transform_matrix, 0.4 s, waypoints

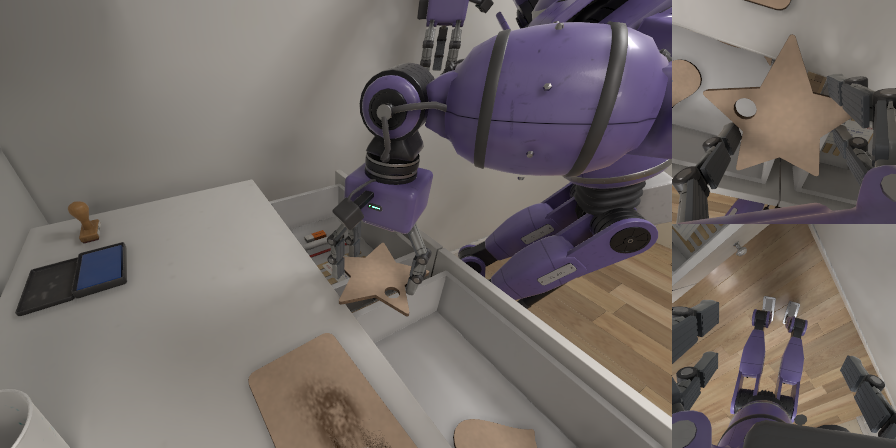R 332 18 1110, 0 0 -100, 0 -100 0, 128. L 373 526 912, 1 0 -100, 97 -25 1, 96. Camera 339 881 1242, 23 -79 -57, -96 -27 0
right matrix: 1.000 0.000 -0.001 0.332 0.000 -1.000 0.000 0.018 -0.001 0.000 -1.000 1.110; gripper: 0.128
left matrix: 0.248 0.969 0.015 0.373 0.969 -0.248 0.001 0.526 0.004 0.014 -1.000 0.912; gripper: 0.096

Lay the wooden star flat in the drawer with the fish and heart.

right matrix: 1.000 0.001 0.000 0.333 0.001 -1.000 0.000 0.017 0.000 0.000 -1.000 1.110
left matrix: 0.318 0.948 -0.003 0.283 0.948 -0.318 -0.002 0.527 -0.002 -0.002 -1.000 0.883; gripper: 0.091
